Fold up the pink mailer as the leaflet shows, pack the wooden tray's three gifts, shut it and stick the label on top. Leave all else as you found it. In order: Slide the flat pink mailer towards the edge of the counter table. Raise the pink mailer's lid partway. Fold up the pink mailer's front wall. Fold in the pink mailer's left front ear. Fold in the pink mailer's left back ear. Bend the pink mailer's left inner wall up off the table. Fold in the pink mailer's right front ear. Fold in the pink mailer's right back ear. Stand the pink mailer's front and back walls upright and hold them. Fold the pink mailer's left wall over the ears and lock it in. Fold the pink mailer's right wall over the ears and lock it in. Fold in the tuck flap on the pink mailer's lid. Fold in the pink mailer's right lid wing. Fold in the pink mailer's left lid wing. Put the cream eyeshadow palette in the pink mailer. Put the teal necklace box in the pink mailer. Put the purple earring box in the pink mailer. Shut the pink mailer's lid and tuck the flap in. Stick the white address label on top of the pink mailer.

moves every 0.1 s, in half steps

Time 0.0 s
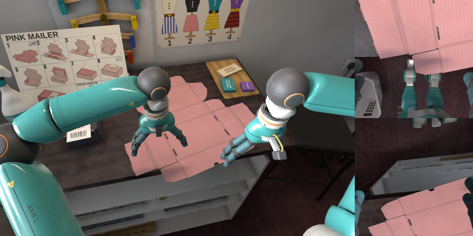C549 R554628323499600500401499485126t500425646i512574647m488574647e626589319 L491638337500600501599499515126t500575645i512426647m488426647e425592304

hold
R500494500e498502505 L500494500
R501482498e494506517 L501482498e500506511
R499468497502500501500e492498523 L501466498502500501500e500506515
R500456500e490486517 L500454500e502490510
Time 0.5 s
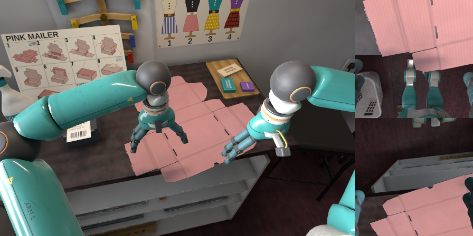C549 R554622322499600501401499485126t500425646i512574647m488574647e625589322 L491632336500600502599500515126t500575645i512426647m488426647e425593306

R501446498e487478514 L501444498e506478505
R501448498503500499500e490474508 L501446498502500501500e505474502
R501452498e492468503 L501452498e505468498
R499454497e495466498 L501454498e505464494
R499460497e496466494 L501460498e504466491
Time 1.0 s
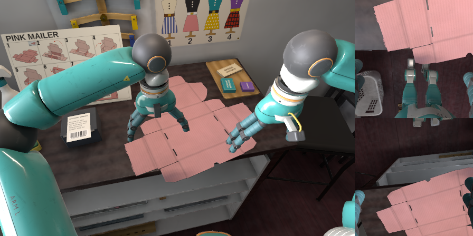C549 R554608322499600502401499485126t500425646i512574647m488574647e623581323 L491617336500600503599500516126t500575645i512426647m488426647e427584306

R500464500e498472495 L500464500e504470491
R500466500e499472493 L500466500e505472489
R500462500e498468490 L500462500e507466485
R500464500e497474488 L499466502e507468484
R498476504498500499500e497482488 L501480503498500499500e510476483
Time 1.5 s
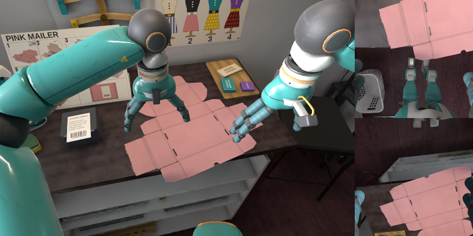C549 R554598322499600502401499485126t500425646i512574647m488574647e622573321 L491607336500600502599500516126t500575645i512426647m488426647e429575302

R499494508496500500500e497496492 L499496506496500498500e508490488
R499506508e497510503 L499508506e503506497
hold
L500498500
R502494496
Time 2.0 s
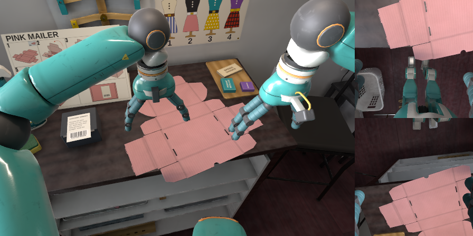C549 R553598323499600500401499485126t500425646i512574647m488574647e621573321 L491609337501600501599499515126t500575645i512426647m488426647e430575301

hold
B499498501
B495493503
B488485506
B482477509
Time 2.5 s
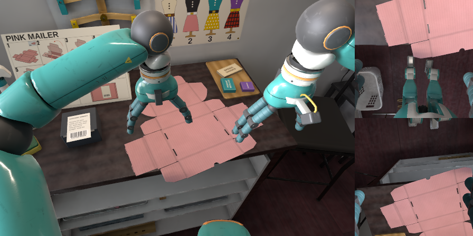C549 R557599321499600500401499484126t500425646i512574647m488574647e624573320 L494609334501600500599499517126t500575645i512426647m488426647e433575298

B479472511
B478470512
B480471512
B483476510
B488483507
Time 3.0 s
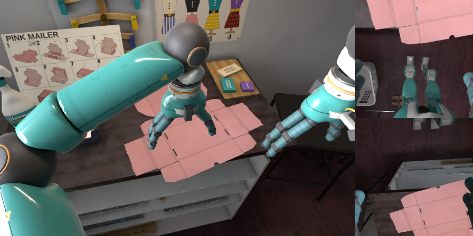C549 R571598313499600500402499479126t500425646i512574647m488574647e637573315 L508608324500600501598500521126t500575645i512426647m488426647e447575286

B494492504
hold
hold
hold
hold
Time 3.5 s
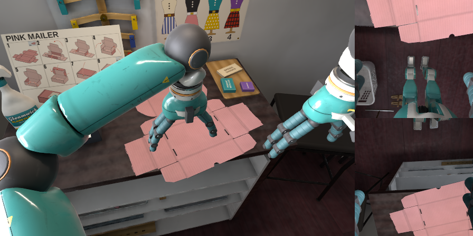C549 R571598313499600500402499479126t500425646i512574647m488574647e639573315 L507608323500600501598499521126t500575645i512426647m488426647e449575284

hold
hold
hold
hold
hold
hold
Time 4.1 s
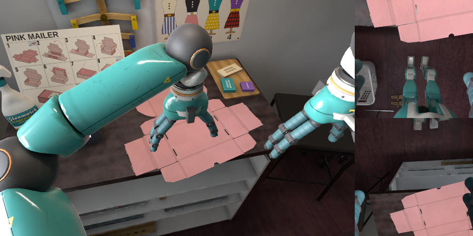C549 R571598313499600500402499479126t500425646i512574647m488574647e639573315 L508608323500600501598499521126t500575645i512426647m488426647e449575284

R500500500 L500500500t500502499i500498499m500498499
Lt500510494i500490495m500490495
Lt500519488i500480489m500480489
Lt500523483i500475484m500475484
Lt500519485i500480486m500480486
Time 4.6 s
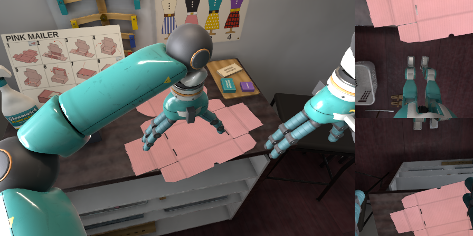C549 R571598313499600500402499479126t500425646i512574647m488574647e639573315 L508608323500600501598499521126t500594633i512406635m488406635e449575284

hold
Lt500505495
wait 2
Rt500498499i500503499m500503499
Rt500490494i500510495m500510495
Rt500481487i500520488m500520488
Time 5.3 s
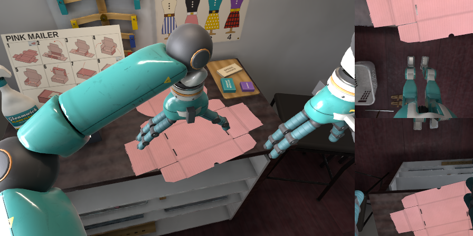C549 R571598313499600500402499479126t500423644i512576646m488576646e639573315 L508608323500600501598499521126t500602626i512398629m488398629e449575284

Rt500476482i500525484m500525484
Rt500481485i500521486m500521486
hold
hold
hold
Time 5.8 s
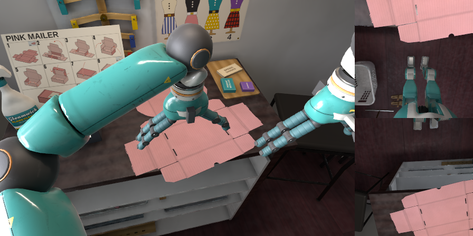C549 R571598313499600500402499479126t500398626i512602629m488602629e639573315 L508608323500600501598499521126t500602626i512398629m488398629e449575284

hold
Ri500500499m500500499
L503502499499498497500
L508506497496496494500
L511510494494494489500
L516512494493490486500e493506497
L521512492490488482500e491504496
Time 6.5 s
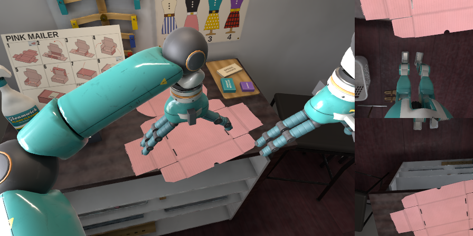C549 R571598313499600500402499479126t500398626i512601629m488601629e639573315 L511610322508600497596493526126t500602626i512398629m488398629e448577284

L526512490488484479500e489510495
L529516489483480475500e485516495
L534510489481476469500e484516493
L536512488475472467500e482522492
L541502488474468464500e481518489
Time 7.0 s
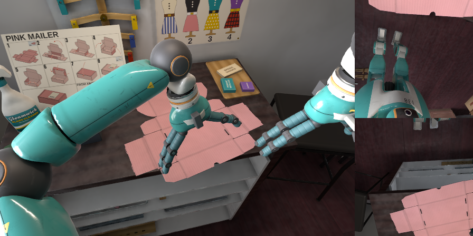C549 R571598313499600500402499479126t500398626i512601629m488601629e639573314 L520613319535593485584476548126t500602626i512398629m488398629e444580282

L543500493469464462500e478522490
L543494497464460459500e478526490
L540484505459454459500e477528487
L535476514453450459500e475524482
L529474524445446456500e475530482
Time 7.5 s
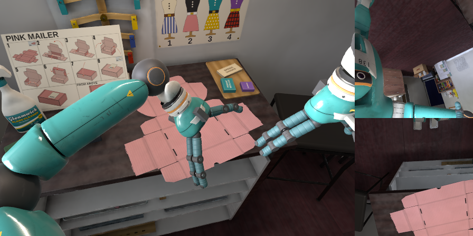C549 R571598313499600500402499479126t500398626i512601629m488601629e639573315 L532610319574564479546475585126t500602626i512398629m488398629e438587279

L519468540442442454500e472532479
L506466555437438454500e472530479
L491466573434438452500e473530477
L479454589441440447500e479530479
L466434603458440443500e481528483
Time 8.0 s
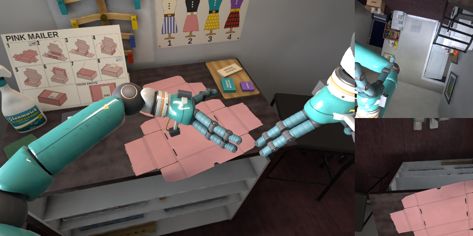C549 R571598313499600500402499479126t500398626i512601629m488601629e639573314 L533598337598517506490524597126t500602626i512398629m488398629e431595273

L449426613471440443500e486528487
L426432620475438445500e488530488
L403446623472436450500e491528487
L383476618466434454500e491530487
L370504608460436458500e489530486
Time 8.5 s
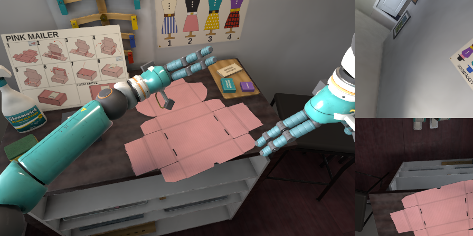C549 R571598313499600500402499479126t500398626i512601629m488601629e639573314 L510582370577481562461562568126t500602626i512398629m488398629e428601270

L362536596452438461500
L364564577446444464500e491530487
L370588553440450468500e491526485
L381612530434456472500e492530483
L401626506429464472500e493530486
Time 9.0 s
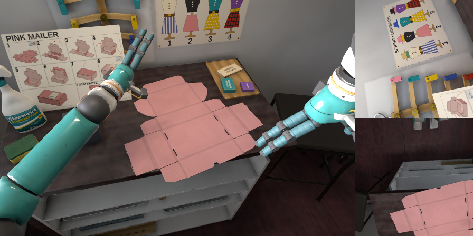C549 R571598313499600500402499479126t500398626i512601629m488601629e639573315 L473602389533508594468595503126t500602626i512398629m488398629e426609266

L425626486425472462500e496520489
L453608479425472442500e500502500
L475574482431466429500e505482509
L489550486440460429500e508474517
L494528489447458432500e508470517
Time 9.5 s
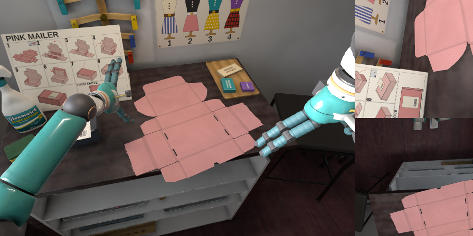C549 R571598313499600500402499479126t500398626i512601629m488601629e639573315 L460629385525553581528576442126t500602626i512398629m488398629e426608266

L493524486448456435500e509470515
L497518483450456440500e509470513
L500510480453456444500e508470512
L501508478454456446500e507474510
L500502480455456449500e507476510
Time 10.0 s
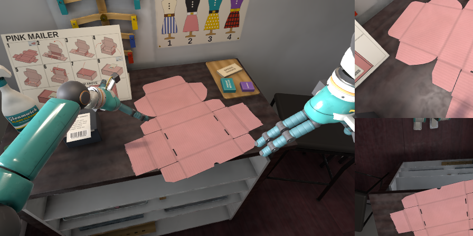C549 R571599313499600500402499479126t500398626i512601629m488601629e639573315 L460634379531571563582514444126t500602626i512398629m488398629e428601269

L500492480458458452500e508474510
L503494479460460458500e507476508
L505488480461462460500e507476508
L505488480462464463500e507480508
L506484483465466466500e506480505
